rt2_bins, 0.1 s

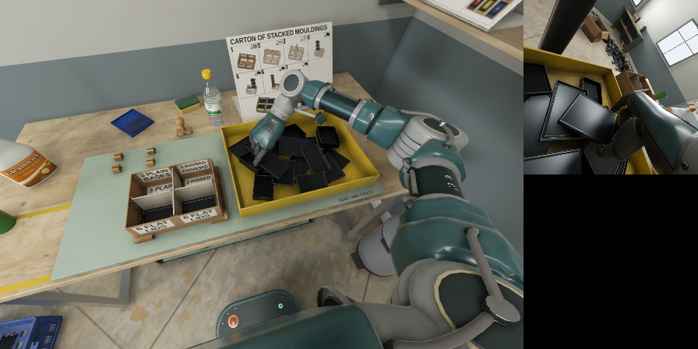R 523 -134 77, 12 18 -98, -64 76 6, 44, tips 15 6 124, 15 85 125, 6 44 65, -10 40 57, -21 40 52. Base. Camera 123 -22 577, 54 -15 -83, -26 -97 0

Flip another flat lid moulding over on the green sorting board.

0 131 130 137 125 131 117 179 128 128 128 128 128 128 128 128 128 128 128 128 128 128 128 128 128 128
